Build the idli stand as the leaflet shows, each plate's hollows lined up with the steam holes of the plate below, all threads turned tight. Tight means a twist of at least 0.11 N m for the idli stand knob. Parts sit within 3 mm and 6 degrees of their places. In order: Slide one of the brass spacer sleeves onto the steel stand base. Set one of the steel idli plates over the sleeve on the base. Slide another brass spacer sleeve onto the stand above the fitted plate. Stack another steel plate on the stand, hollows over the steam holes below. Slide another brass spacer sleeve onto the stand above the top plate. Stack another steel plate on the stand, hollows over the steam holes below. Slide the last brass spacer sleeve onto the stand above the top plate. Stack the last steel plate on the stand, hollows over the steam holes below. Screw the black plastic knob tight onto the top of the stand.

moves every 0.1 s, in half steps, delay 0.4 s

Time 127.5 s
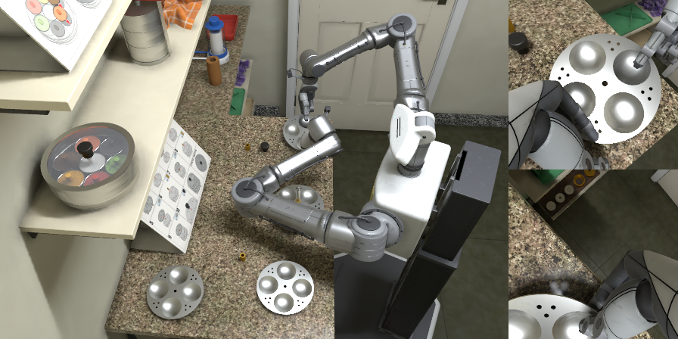C550 R542812582504561421493579561000t517540635i518560636m507547580r489543571e628730605 L555814545556578528581453466012t515470634i517430635m507453580r489456571e487781460

R503494497500500500500t504533484i507470481m500500496r500500497 L537446463i500503499
R501488498496500499500t503531485i506470482m500500497r500500497 L546452455i500504500
R501482498490500499500t503530485m500500497r500500497 L545460457
R500476500486500498500t503530486m500500497r500500497 L529476472
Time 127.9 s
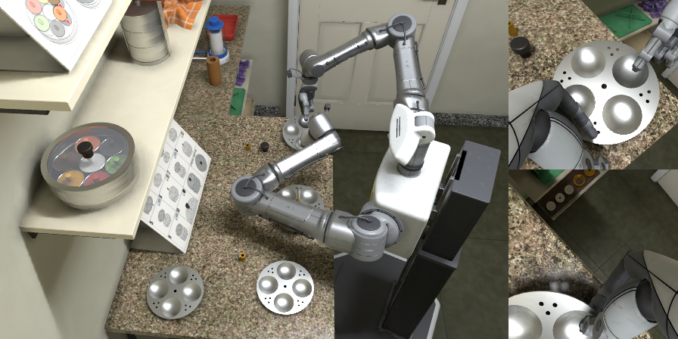C550 R542813582504561421493579561000t517540634i518556636m507547580r489543571e628730605 L555812545556578528581453466015t515470634i516425636m507453580r489456571e487779460

R500472500481500497500t503530486m500500497r500500497
R500470500481500497500t503531485m500500497r500501497
R500470500481500497500t503531485i506470483m500500497r500501497 L500498497
R501474498483500499500t503531485m500500497
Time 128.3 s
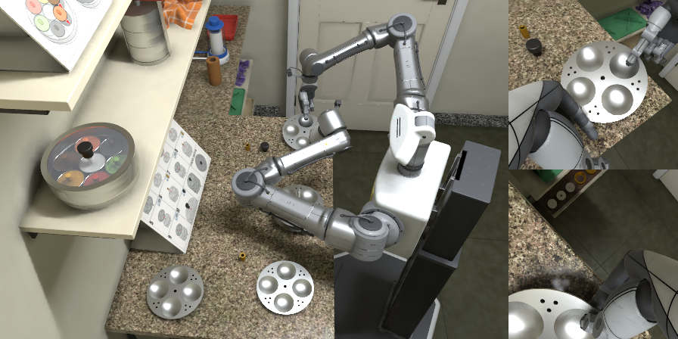C550 R542811582504560420493580559000t517544633i518556635m507547575r489544567e628730605 L562801538556578529582453466014t515470634i516428636m507453580r489456571e488772462

R500478497486500498500t503531485m500501497r500501498
R501488498t503531485
R501494498497498500500t503531485m500501498r500501499
Rt503531485r500501499
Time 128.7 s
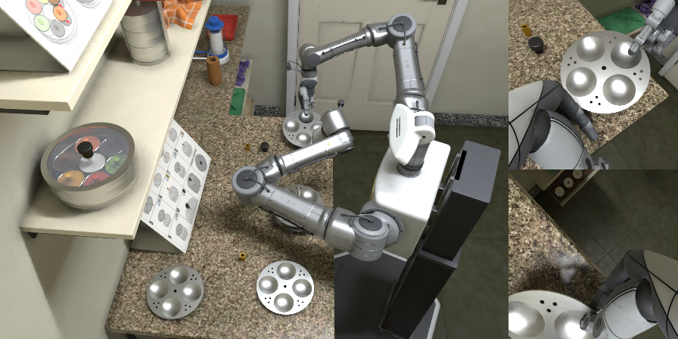C550 R542805582505548412495588548000t517543634i518556635m507547571r489544563e627731605 L564800536556578528581453466013t515470634i516429636m507453580r489456571e488771463

Rt503531485
R500496497t503531485 L503496497
R500494497t503531485 L503482497
Rt503531485 L500466497
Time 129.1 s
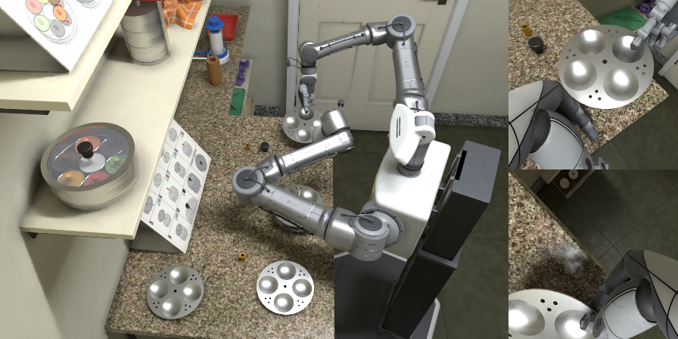C550 R542802582506542410495591542000t517543634i518556635m507548568r489545561e627731605 L564799536556578528581453466013t515470634i516429636m507453580r489456571e488771463

R503492497t503531485 L500450497
R501492498t503531485 L503440497
R504496501497502497500t503531485 L503440497
R505504504494502495500t503531485e484498500 L501452498
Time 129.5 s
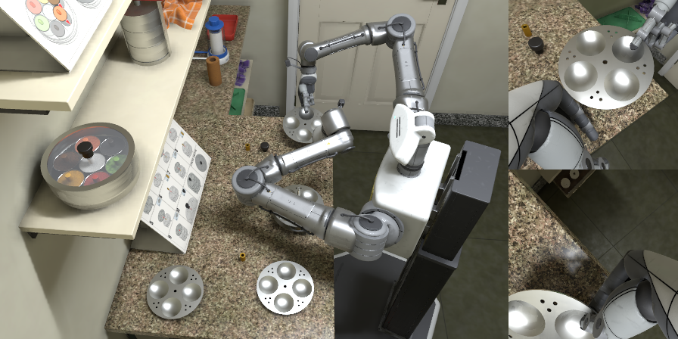C550 R542802582506542410495591542000t517543634i518556635m507548567r489546560e627731605 L564798536557578528581453466013t515470634i516429636m507453580r489456571e488770463

R506516505494500495500t503531484 L501472498
R505526507495500493500t503531484
R506520502t503531484 L500498497
R503506500498500499500t503531485
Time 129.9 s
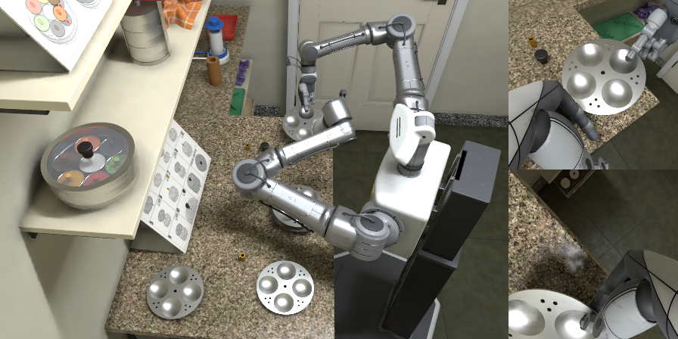C550 R543801582506542409496591542000t517543634i518556635m507548567r489546560e627731605 L564787536556578528582453466013t515470634i516429636m507453580r489456571e489762463

Rt503531485
Rt503531485
Rt503531484
R501494498t503531484 L500496497
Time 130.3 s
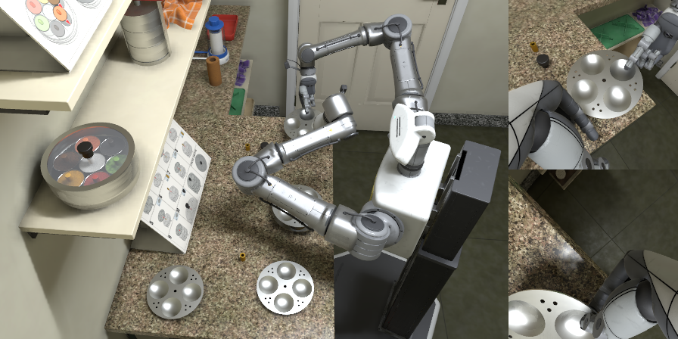C550 R543805584507538408500592538000t517543634i518556635m507548567r489546560e624732605 L564784536556578528581453466013t515470634i516429636m507453580r489456571e489759464

R501488498t503531484e494492500 L500488497e500496500
R501480496t503531484e494482500 L503480497e500488500
R501472496t503531485e494474500 L503474497e500480500
R503466497t503531485e494470500 L503470497e500472500
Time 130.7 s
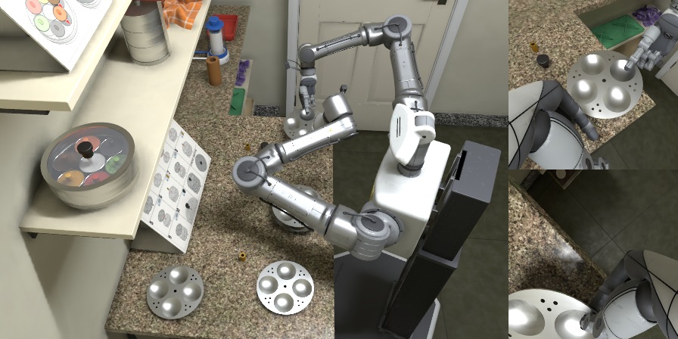C550 R544806584507538408499592538000t517543634i518556635m507548567r489546560e624732605 L564784536556578528581453466013t515470634i516429636m507453580r489456571e489759464

R501460498t503531484e494464500 L500462497e498466499
R501454498t503531484e494460500 L500454497e498460499
R500448497t503531484e494458500 L501448496e500456500
R500442497t503531484e497456500 L503442497e500450500
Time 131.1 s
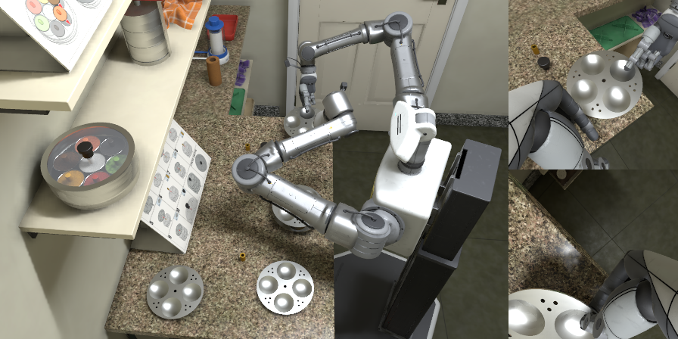C550 R544802583507538408499592538000t517544634i518556635m507548567r489546560e624728605 L564781536557578528581453466013t515470634i516429636m507453580r489456571e489756464

R501446496t503531484e496454499 L503446497e500452500
R503452497t503531484e494456500 L500454497e498458499
R500454497t503531484e494458500 L500456497e498460499
R500452497t503531484e494458500 L500454497e498460499
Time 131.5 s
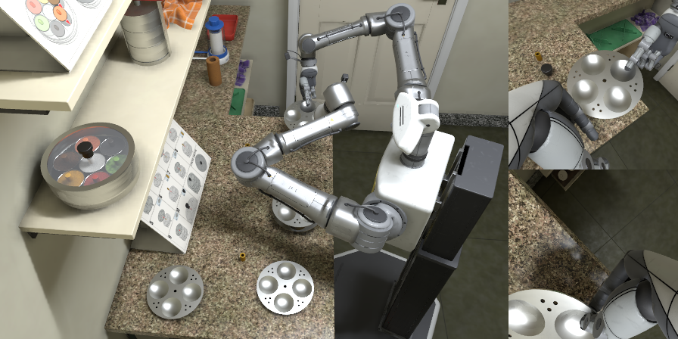C550 R544793584507538408499592538000t517543634i518556635m507548567r489546560e624720605 L564772536556578528581453466013t515470634i516429636m507453580r489456571e489748464

R500456497t503531485e494460500 L503456497e500462500
R503456497t503531484e494460500 L503456497e500462500
R503458497t503531484e494460500 L503458497e498462499
R503456497t503531484e494460500 L501458496e498462499
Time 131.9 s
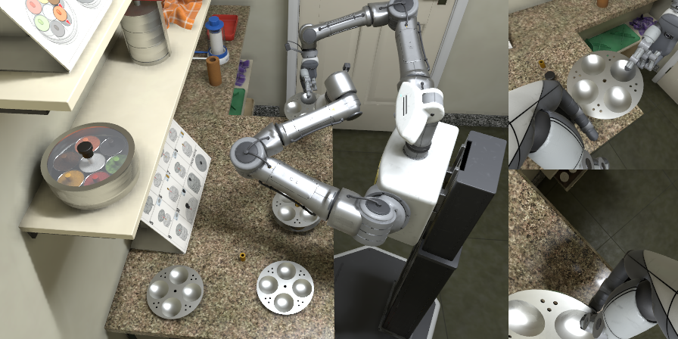C550 R544783584507538408499592538000t517544634i518556635m507548567r489546560e625711605 L564761536556578528581453466013t515470634i516429636m507453580r489456571e489738464

R500458497t503531484e493462502 L501460496e498464499
R500454497t503531484e493458502 L501456496e498460499
R500450497t503531484e494454500 L500452497e498456499
R503448497t503531484e494454500 L501450496e498454499
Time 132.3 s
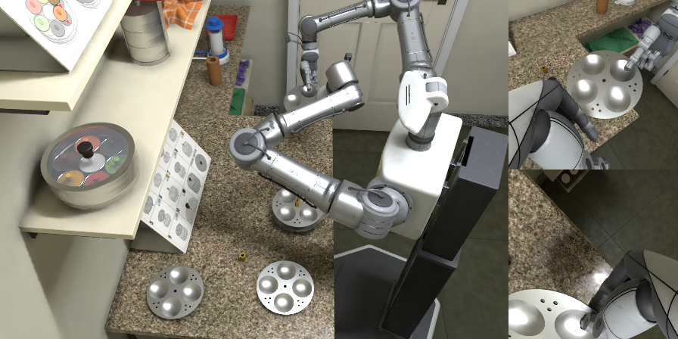C550 R544774584507538408499592538000t517544634i518556635m507548567r489546560e625702605 L564752536556578528581453466013t515470634i516429636m507453580r489456571e489729464

R503452497t503531484e494456500 L503452497e500458500
R501456496t502531484e493458499 L503456497e500460500
R500456497t502531484e493462499 L500458497e498464499
R500460497t502531484e494464500 L500460497e498466499
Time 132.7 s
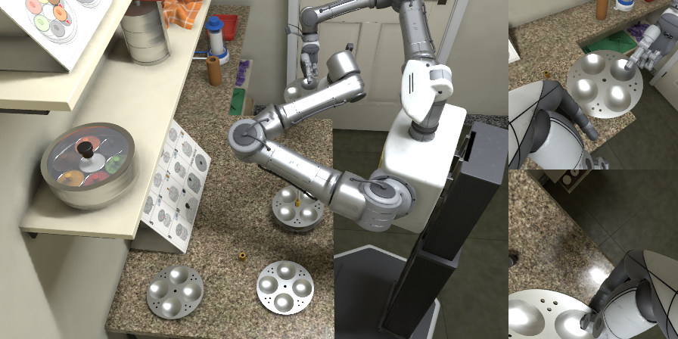C550 R544765584507538408499592538000t517544634i518556635m507548567r489546560e625693605 L564744536556578528581453466013t515470634i516429636m507453580r489456571e489720464

R503460497t502531484e493464502 L501460496e500466500
R503458497t502531484e493460502 L503460497e500464500
R503452497t502531484e494458500 L503454497e498460499
R501454496t502531484e494458500 L501454496e498460499
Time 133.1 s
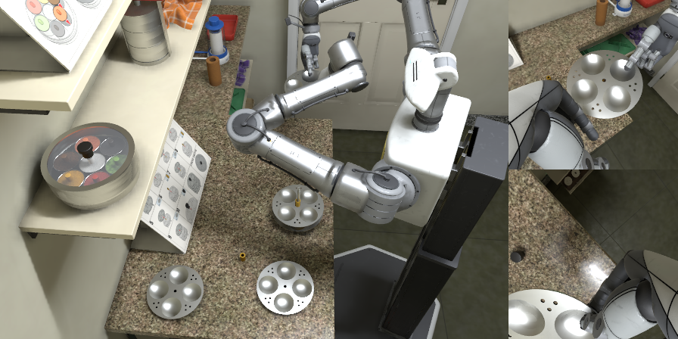C550 R544756584507538408499592538000t517543634i518556635m507548567r489546560e625684605 L564735536556578528581453466013t515470634i516429636m507453580r489456571e489711464

R501456496t502531484e492460501 L501458496e498462499
R500454497t502531484e492460501 L501456496e498460499
R500456497t502531484e493460502 L501456496e498460499
R501452496t502531484e494458500 L501452496e498458499
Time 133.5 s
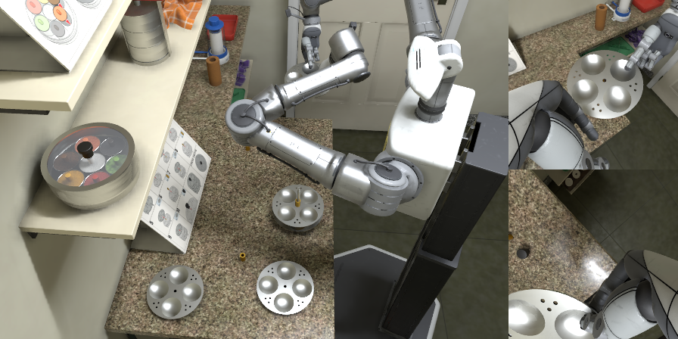C550 R544749584507538408499592538000t517543634i518556635m507548567r489546560e625675605 L564727536556578528581453466013t515470634i516429636m507453580r489456571e489702464

R503454497t502531484e494458500 L503456497e500462500
R503456497t502531484e494460500 L503458497e500462500
R501458496t502531484e492460501 L501458496e498462499
R501454496t502531484e492458501 L500456497e498460499
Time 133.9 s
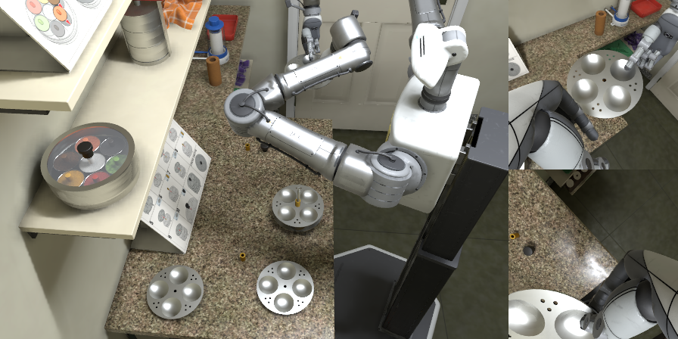C550 R544739584507538408499592538000t517543634i518556635m507548567r489546560e625667605 L564717536556578528581453466013t515470634i516429636m507453580r489456571e489693464

R501454496t502531484e493458502 L500454497e498460499
R503450497t502531484e494456500 L501452496e500458500
R503454497t502531484e492458501 L504454495e500460500
R501454496t502532484e492460501 L503456497e500460500
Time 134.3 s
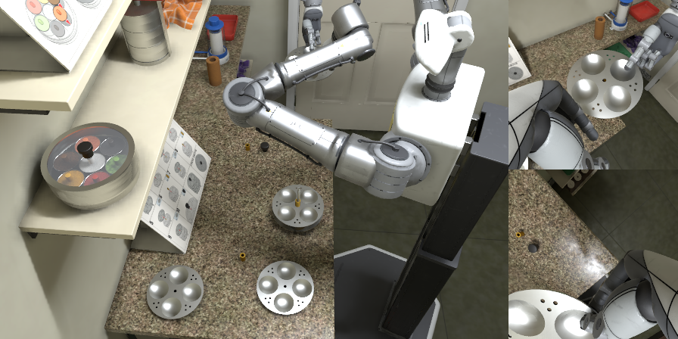C550 R544730584507538408499592538000t517543634i518556635m507548567r489546560e625658605 L564709536556578528581453466013t515470634i516429636m507453580r489456571e489685464

R501456496t502532484e492460501 L501456496e498460499
R500458497t502531484e492460501 L501460496e498464499
R500464497t502531484i506471484e490462502 L501466496e498468499
R501470496t502532484e490466502 L501472496e498474499
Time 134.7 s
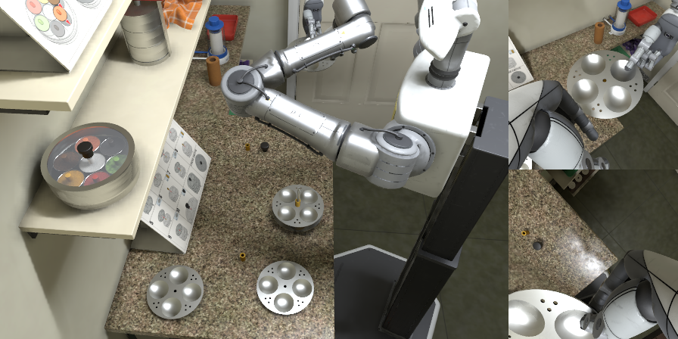C550 R544722584507538408499592538000t517543634i518556635m507548567r489546560e625648605 L564700536556578528581453466013t515470634i516429636m507453580r489456571e489676464

R503478497t502532484e492476501 L501478496e498482499
R503486497t502531484e493486499 L503486497
Rt502531484e494498500
Rt502531484
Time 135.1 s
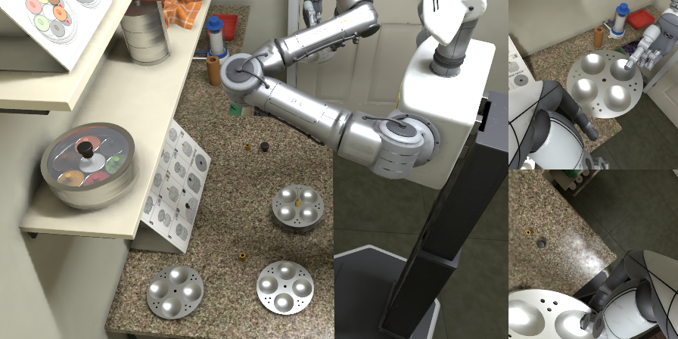C550 R544714584507538408499592538000t517543634i518556635m507548567r489546560e624640605 L564692536556578528581453466013t515470634i516429636m507453580r489456571e489667464

Rt502531484
Rt502531484
Rt502532484
Rt502531484 B499501500
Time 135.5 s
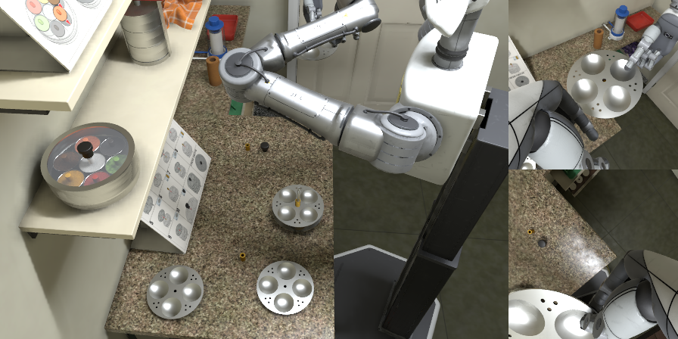C550 R544710584507538408499592538000t517544634i518556635m507548567r489546560e624636605 L564689536556578528581453466013t515470634i516429636m507453580r489456571e489664464

Rt502531484 B496507501
Rt502531484 B491517503
Rt502532484 B484529505
Rt502532484 L500494482 B478539506
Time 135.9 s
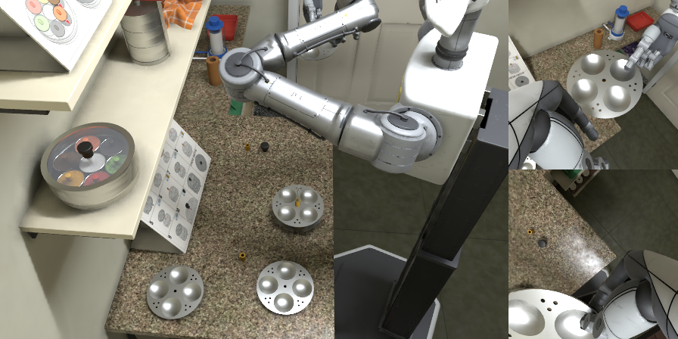C550 R544710584507538408499592538000t517544634i518556635m507548567r489546560e624637605 L564689536556578528581453466013t515470634i516429636m507453580r489456571e489664464

R501490480t502531484 B474547508
Rt502531484 B470554509
Rt502532484 B468557509
Rt502532484 B467558509
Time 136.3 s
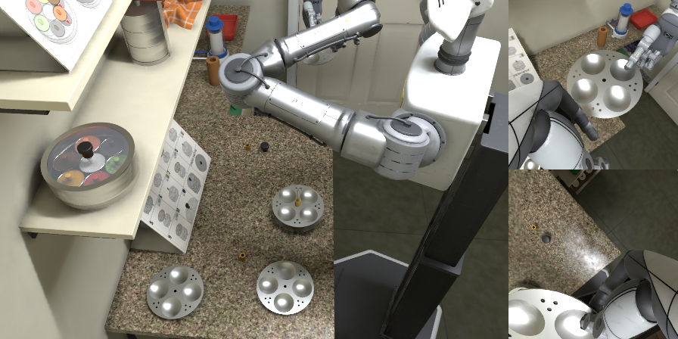C550 R543711575508538408499593538000t517544634i518556635m507548567r489546560e624636598 L564689528556578528582453467013t515470634i516429636m507453580r489456571e489664455

Rt502532484 B469556509
Rt502532484 B471552509
Rt502532484 B475545508
Rt502532484 B480536506
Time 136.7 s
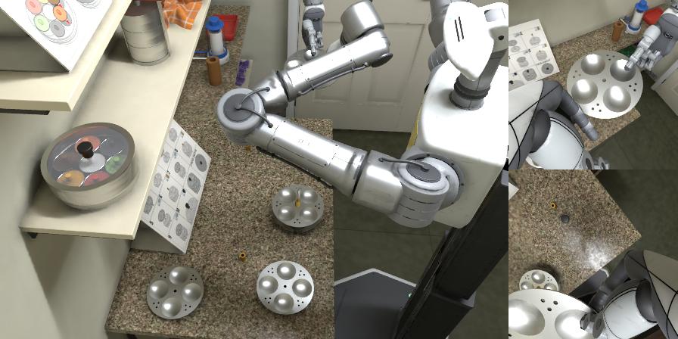C550 R540710545511538408498592538000t517544634i518556635m507548567r489546560e621636574 L563688499555578530583453468013t515470634i516429636m507453580r489456571e490664428

Rt502532484 B486526504
Rt502532484 B492515503
Rt502532484
Rt502532484
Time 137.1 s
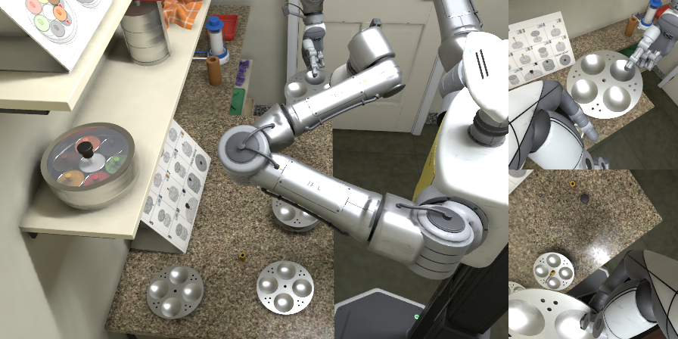C550 R539710520513538409497592538000t517544634i518556635m507548567r489546560e619637549 L562688474555578531583453470013t515470634i516429636m507453580r489456571e492664400

Rt502532484
Rt502532484
Rt501532484
Rt501532484
